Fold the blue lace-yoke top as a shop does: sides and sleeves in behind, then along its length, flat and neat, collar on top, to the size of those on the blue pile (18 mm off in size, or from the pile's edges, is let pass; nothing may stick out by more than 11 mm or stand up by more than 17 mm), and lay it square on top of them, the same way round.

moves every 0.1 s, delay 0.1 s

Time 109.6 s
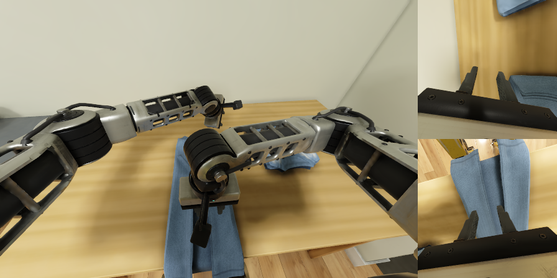C544 R502598284501600499401501490040e569553309 L513596375527578557481562424040e443546298 E493545

L447507489477487509500e495485503
L442506492478485508500e493488501
L446503491480485507500e494491500
L453500489483487505500e493494501
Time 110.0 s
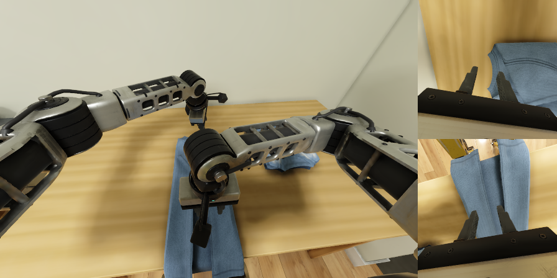C544 R502598284501600499401501490040e569553309 L493599369510595529490530405040e440541299 E493545

L462498489485489504500e494493499
L470497490488491503500
L478496491490493502500
L484497492492495501500
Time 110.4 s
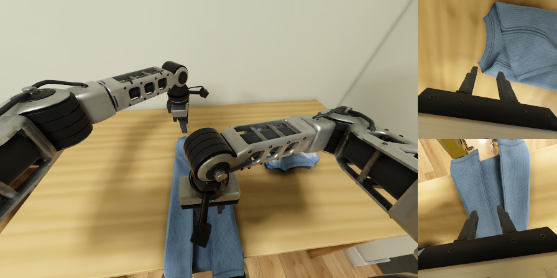C544 R502598284501600499401501490040e569553309 L476598364501600508505508400040e438538299 E493545

L489498495495497500500
L495499498
hold
L500500500
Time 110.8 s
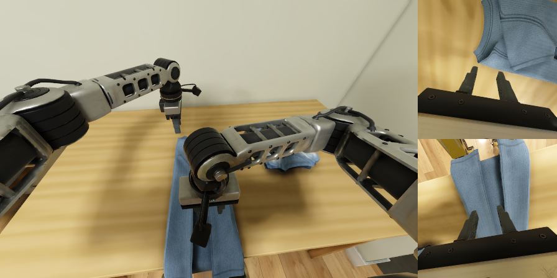C544 R502598284501600499401501490040e569553309 L471597362500600500510500401040e436537299 E493545

hold
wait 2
R500500499499500500500
R501501497498499500500
R502502494496498500500e503497500
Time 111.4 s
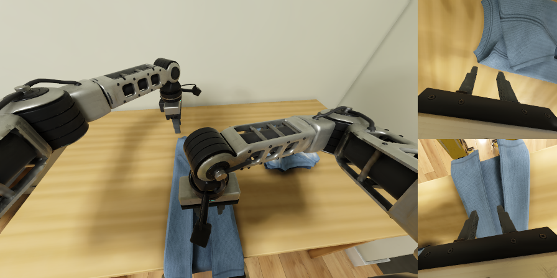C544 R502598284501600498401501490040e569553309 L471597362500600500510500401040e436537299 E493545

R502502491494498499500e504496501
R503501489492498499500e503497500
R503502487490497499500e503498500
R504501485489497499500e504497500
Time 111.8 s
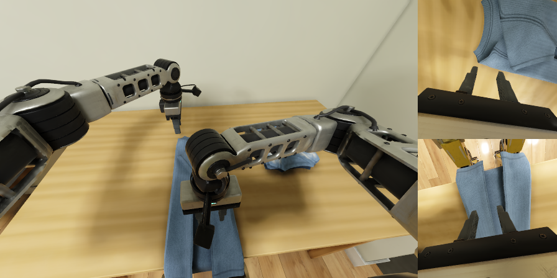C544 R503599280502599489401501486040e570553309 L471597362500600500510500401040e436538299 E493545

R504500482487497499500e504497500
R504498479485497500500e505496500
R503496478483497501500e506496500
R502494477481498501500e506495500
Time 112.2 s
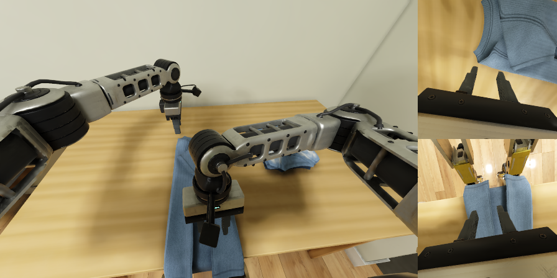C544 R505599272504595469402498482040e571551309 L471597362500600500510500401040e436538299 E493545

R501492476480499501500e506495500
R499488476479500502500e507495500
R497484477478502504500e508496499
R494481479477505505500e509494499
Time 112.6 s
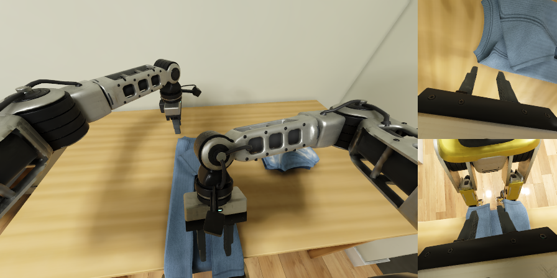C544 R505595261502581442402490483040e574549309 L471597362500600500510500401040e436538299 E493545

R491478482477507505500e509494499
R487475486477509506500e509493499
R483472491477512507500e509495498
R479471497477515507500e509494498
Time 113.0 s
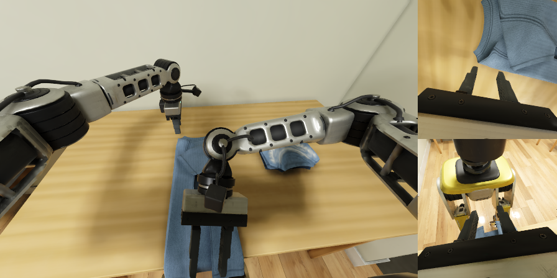C544 R500585254487557419402478500040e578546308 L471597362500600500510500401040e436538299 E493545

R475470505477517508500e510494498
R472470514479520508500e510493498
R470472524480523507500e511492498
R470475533482526505500e511493497
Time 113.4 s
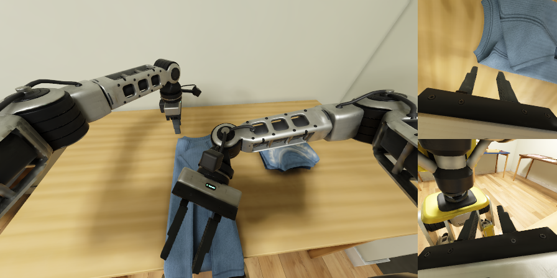C544 R489572258459526413410472534040e582543308 L471597362500600500510500401040e436537299 E493545

R471479542483528504500e512494496
R473484551485530503500e511494496
R476491559487532501500e511494496
R482497566488533499500e510494496
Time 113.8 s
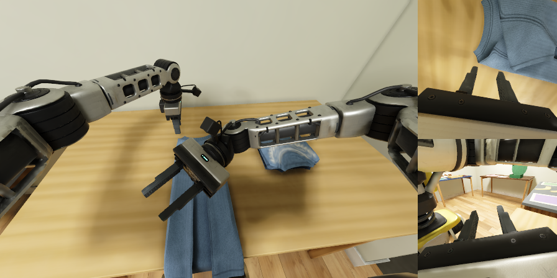C544 R477564277425504434435481574040e586540306 L471597362500600500510500401040e436538299 E493545

R490504571489533496500e512493495
R497511574489533494500e512492495
R505519577491534491500e510495495
R511527582494534488500e509494496
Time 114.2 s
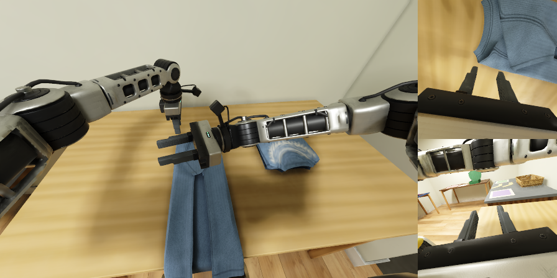C544 R473567308403503478478498597040e590537305 L471597362500600500510500401040e436538299 E493545

R516534588500534483500e503495499
R516537588508531477500e493497504
R515533581513525474500
R514526571514519472500
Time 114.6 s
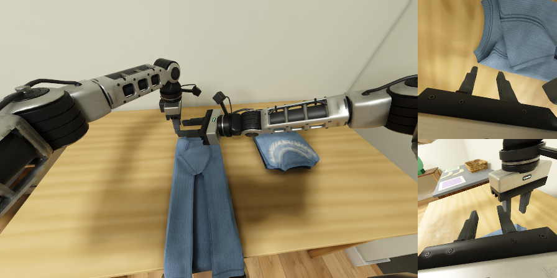C545 R479581345408529525524492597040e591535305 L471597362500600500510500401040e436538299 E493545

R516522562512515471500e481501508
R517517553509512472500e478503509
R519516542505509472500e480504507
R520513534503507473500e479504507
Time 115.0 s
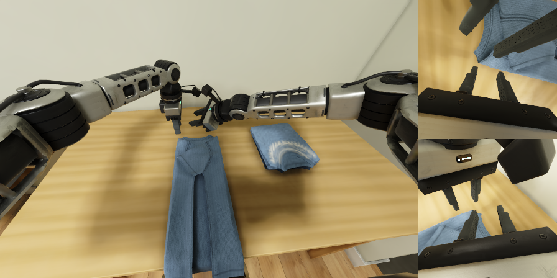C544 R487591371434557548534465587040e583535308 L471597362500600500510500401040e436537299 E493545

R520511526500505475500e478502507
R520511517496503476500e480500505
R519509509494501478500e479501506
R517507503492500480500e481501504
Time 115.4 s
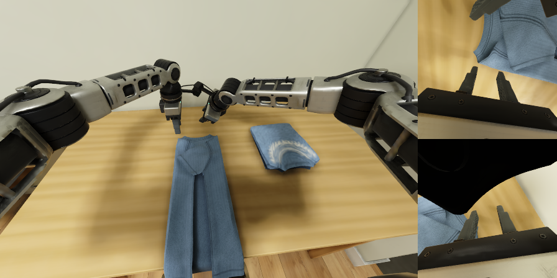C545 R496595381462578550523456587040e574536311 L471597362500600500510500401040e436538298 E493545

R515506498490499482500e483502502
R513505493489497484500e484501502
R512504489488496486500e486500501
R510502487488496488500e485500502
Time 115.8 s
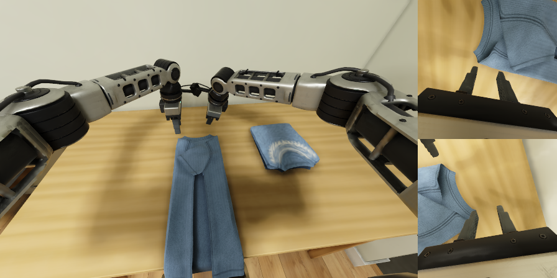C544 R502598379482592536510465593040e567536312 L471597362500600500510500401040e436538299 E493545

R507501486488495490500e485500502
R506501486488495492500e487501501
R505499486489495494500e488501502
R503499485490495495500
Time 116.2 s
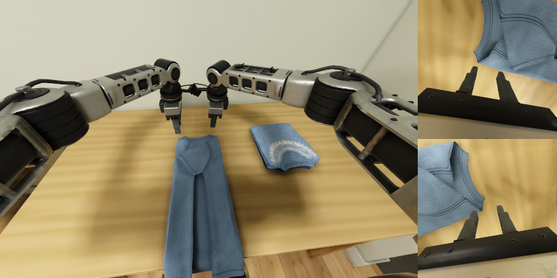C545 R505598373494598518499482598040e561537313 L471597362500600500510500401040e436538299 E493545

R502498487491495496500
R502498489492496497500
R502498491493497497500
R501499493495497498500
